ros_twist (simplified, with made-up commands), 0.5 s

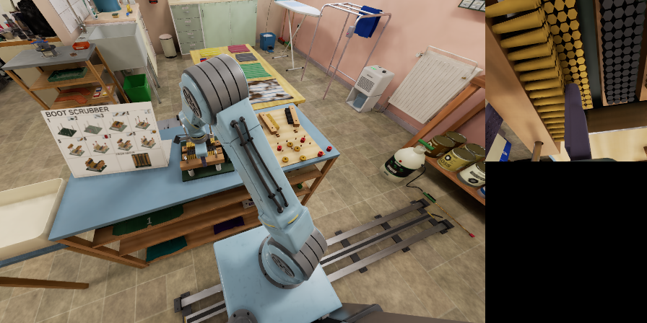R 542 167 95, 0 0 -100, 100 -8 0, 59. Base. Head -19 52. Camera 11 160 665, 59 -20 -78, -32 -95 0

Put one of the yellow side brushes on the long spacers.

twist: {linear: {x: 0.000, y: 0.000, z: -0.028}, angular: {x: 0.00, y: 0.00, z: 0.00}}
gripper: {position: 0.049}
cmd_vel: {linear: {x: 0.000, y: 0.000}, angular: {z: 0.000}}
head: {pan: 0.00, tilt: 0.00}
